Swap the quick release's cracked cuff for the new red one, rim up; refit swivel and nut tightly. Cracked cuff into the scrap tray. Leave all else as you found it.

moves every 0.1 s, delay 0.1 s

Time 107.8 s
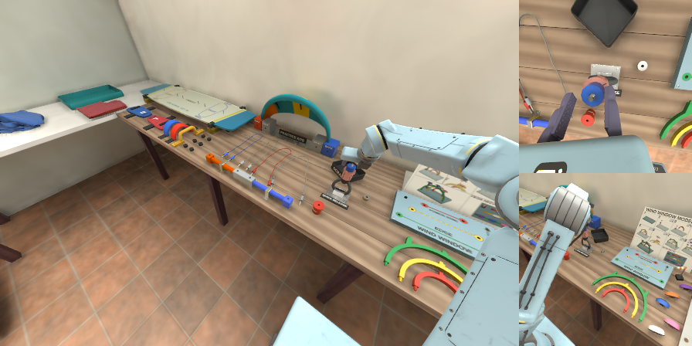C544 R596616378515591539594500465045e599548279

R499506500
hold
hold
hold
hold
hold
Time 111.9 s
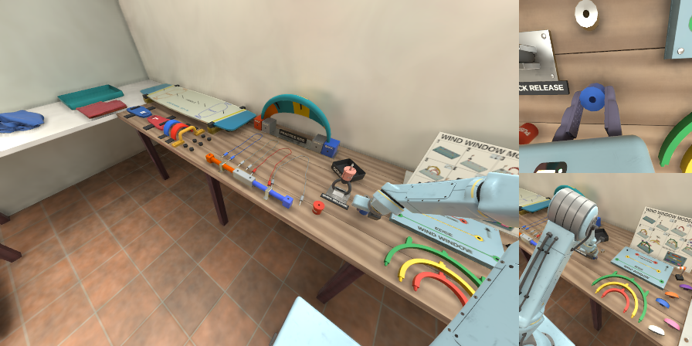C544 R610654349519591536588500453031e603547273

R500502500e500501502
hold
hold
R499504501
R499507501
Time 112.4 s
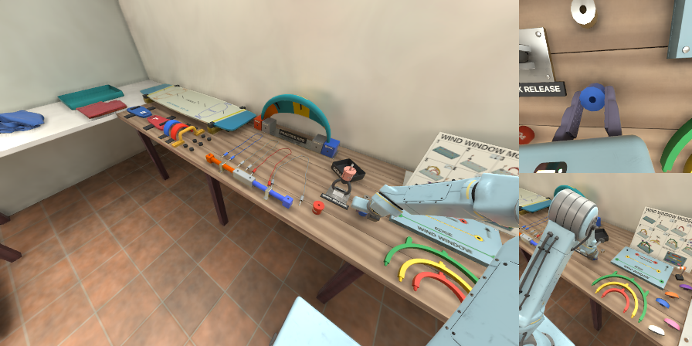C544 R610655349519591536588500452031e603548275

R500509501
R501508499
R500507500
R499505500
R500503500
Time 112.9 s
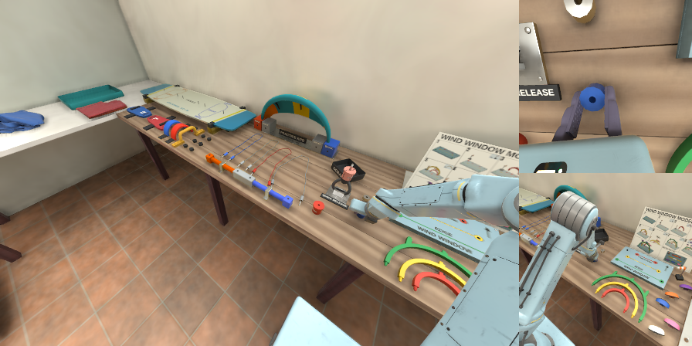C544 R610659349519591536588500453031e603550278

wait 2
R501502500500500500529
R501500500
R502499499
R503498499
R502493499
R500486500
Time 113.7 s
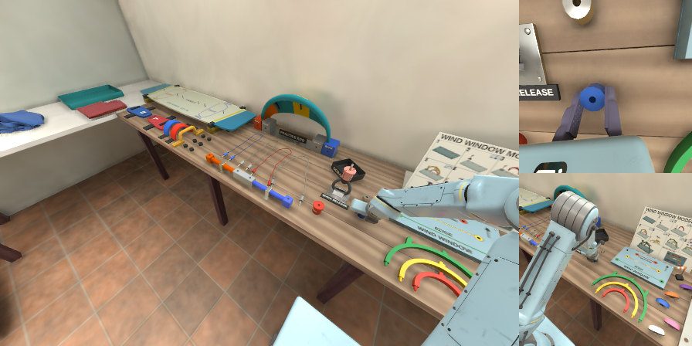C544 R611658349519591537588500453031e603549277

R500474500500501499500
R501464500501502499500
R500455500502502499500
R500451501502502499500
R499450504502502498500
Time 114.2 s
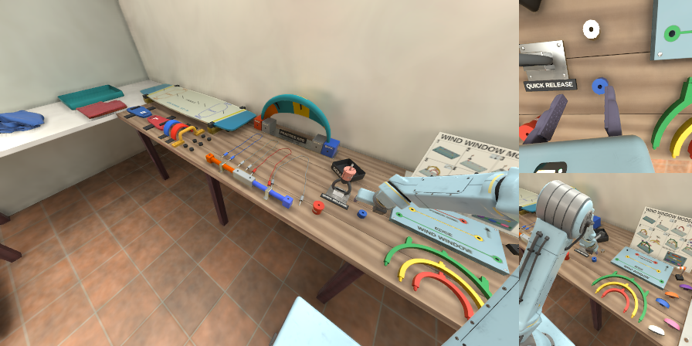C544 R611640349522590538587500450060e601542268

R498451507502502498500
R495452512502502499500e491490487
R492455517502503499500e491493494
R488463526502503498500
R483470535503502498500
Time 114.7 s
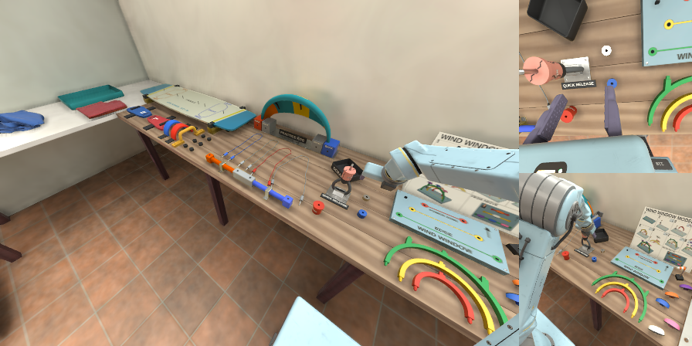C544 R608613355526588541584500446060e595534260

R481481540503502498500
R480492541502502498500
R484509533502502499500
R490522520502502499500
R496522508
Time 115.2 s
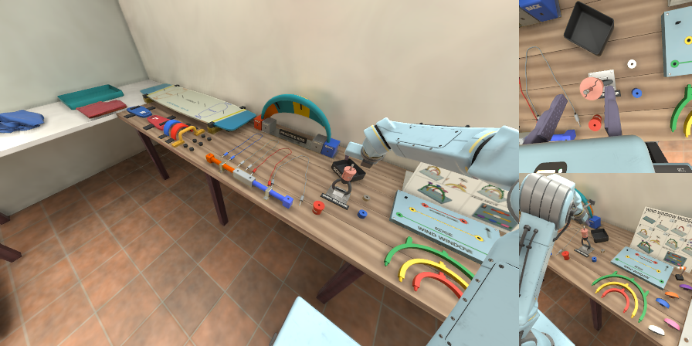C544 R599608373529586543583500444060e590539273

R498516502
R500508499
hold
R500500500
hold
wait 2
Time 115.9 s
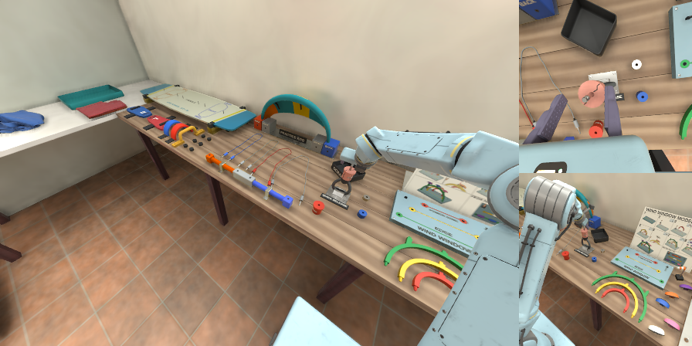C544 R598615376530585543582500443060e590542278

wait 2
R501505500
R501510501
R500515502
R499516502
R499515502
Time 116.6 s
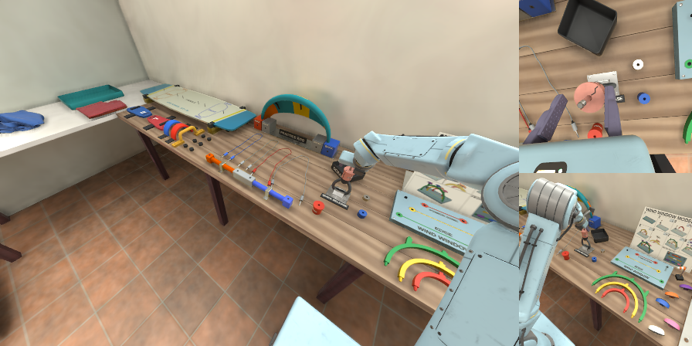C544 R598619376530585543582500443060e590543279

R499511501
R499506500
hold
hold
hold
R500500500500500500480
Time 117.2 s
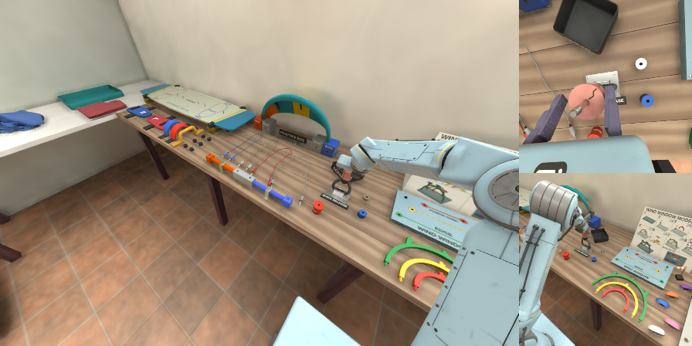C544 R598624376530585543582500443060e590545281

hold
hold
hold
hold
hold
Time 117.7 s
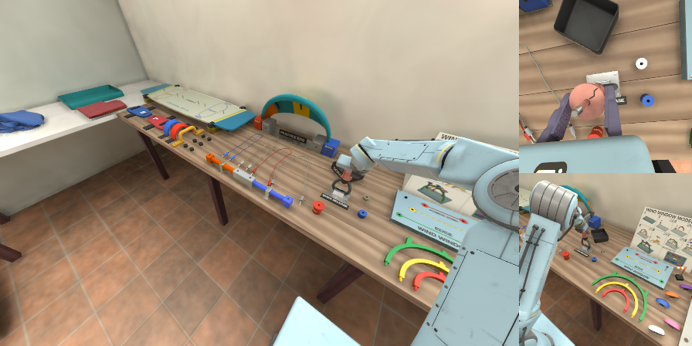C544 R598624377530585543582500443046e590545281

R501500500500500500492
hold
hold
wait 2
R501494499
R501487499
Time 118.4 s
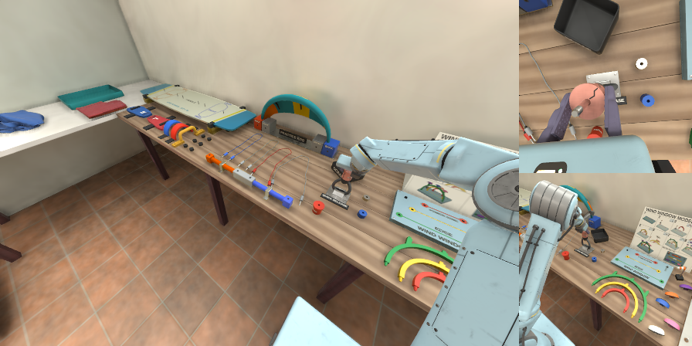C544 R597624377530585543582500443045e590545281

R501479499
R501474500
R501471500e501494491
R501471500
R501472500
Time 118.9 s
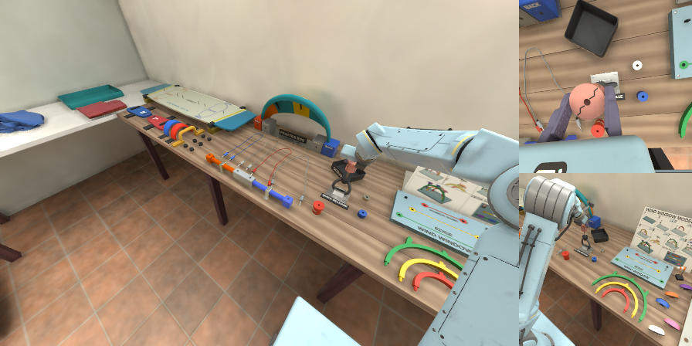C544 R597612377530585543582500443045e590542278

R502472501
R505477506
R510485513500499500500
R517504523500498500500
R523522530
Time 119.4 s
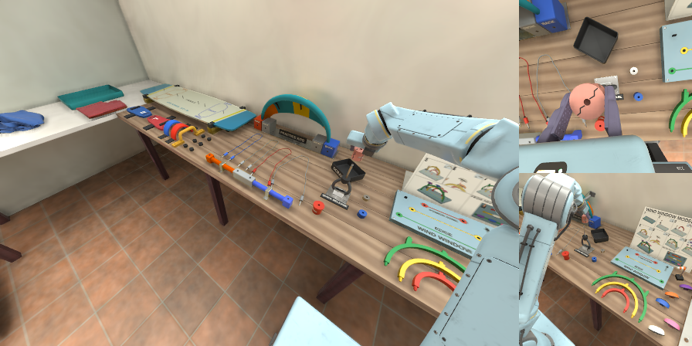C544 R601600381530585544583500444045e590541277

R525531533500498500500
R524532531501498500500
R524533531501498500500
R523534531
R523535530501498500500
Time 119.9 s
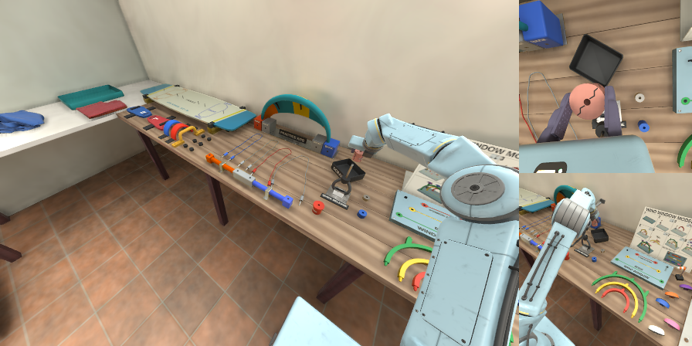C544 R613615396528585544584500446045e596559293

R522535529501496500500
R519535525500495500500
R513534519500494500500
R507525511501494500500
R503516504501496500500
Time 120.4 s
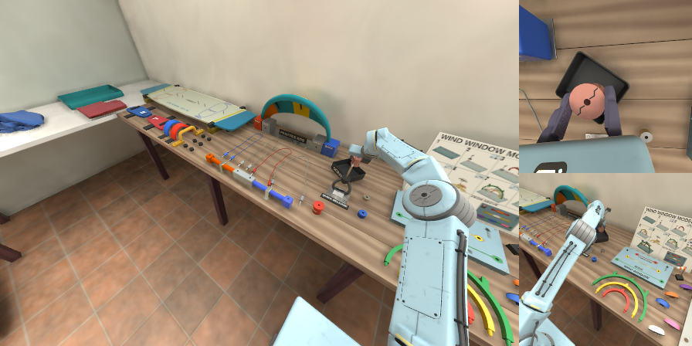C544 R623635410525585546588500452045e599582306

R500507500
R499503500500499500500
R500500500
hold
R500501500
R500505500
